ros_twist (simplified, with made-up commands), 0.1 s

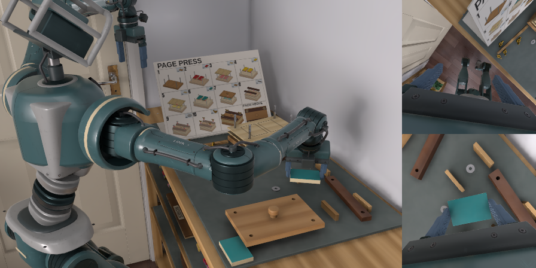R 464 -496 74, 31 21 -93, 54 -84 -1, 81. L 388 150 310, 0 0 -100, 0 -100 0, 110. Base. Camera -485 -1026 708, 64 63 -43, 69 -72 -4

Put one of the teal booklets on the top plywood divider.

right_twist: {linear: {x: 0.139, y: 0.170, z: 0.032}, angular: {x: 0.01, y: 0.02, z: -0.57}}
right_gripper: {position: 0.077}
left_twist: {linear: {x: 0.000, y: 0.000, z: 0.000}, angular: {x: 0.00, y: 0.00, z: 0.00}}
left_gripper: {position: 0.110}
cmd_vel: {linear: {x: 0.000, y: 0.000}, angular: {z: 0.00}}
